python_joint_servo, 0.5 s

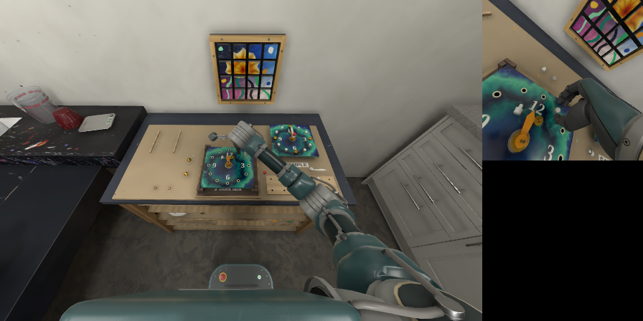R joints 42 14 -50 89 13 -81 49, 611 9 881, 1 0 -100, 100 0 1, 21, tips 15 28 124, 24 64 125, 6 64 125, -10 40 66, -21 39 60. Torso joints 743. Base. Head 0 54. Camera 127 -2 1455, 59 0 -81, 0 -100 0
arm.servo_j([0.734, 0.253, -0.879, 1.551, 0.221, -1.415, 0.851])
arm.gripper.move(0.021)
arm.move_thumb(0.015, 0.028, 0.124)
arm.move_index(0.024, 0.064, 0.125)
arm.move_middle(0.006, 0.064, 0.125)
arm.move_ring(-0.010, 0.040, 0.066)
arm.move_little(-0.021, 0.039, 0.060)
torso.move(0.743)
base.move(0.000, 0.000, 0.000)
head.move(-0.001, 0.941)

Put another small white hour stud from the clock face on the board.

arm.servo_j([0.732, 0.261, -0.899, 1.539, 0.223, -1.390, 0.866])
arm.gripper.move(0.020)
arm.move_thumb(0.015, 0.029, 0.124)
arm.move_index(0.024, 0.064, 0.126)
arm.move_middle(0.006, 0.065, 0.125)
arm.move_ring(-0.010, 0.041, 0.066)
